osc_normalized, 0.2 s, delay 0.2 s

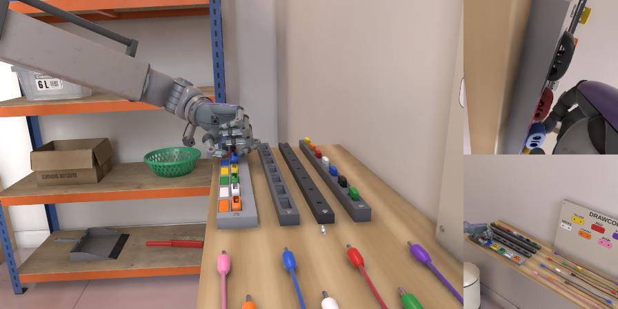R 598 365 30, 21 -90 -38, 97 23 0, 5, tips 18 31 104, 18 65 105, 7 36 86, -9 31 78, -18 32 69. Base. Camera 740 -242 212, -22 94 -28, 98 21 -5

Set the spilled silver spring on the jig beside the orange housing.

[0.001, -0.004, 0.053, 0.000, 0.000, 0.000, 0.91, 0.000, 0.000, 0.000, 0.000, 0.000, 0.000, 0.000, 0.000, 0.000, 0.000, 0.000, 0.000, 0.000, 0.000, 0.000, 0.000, 0.000, 0.000]
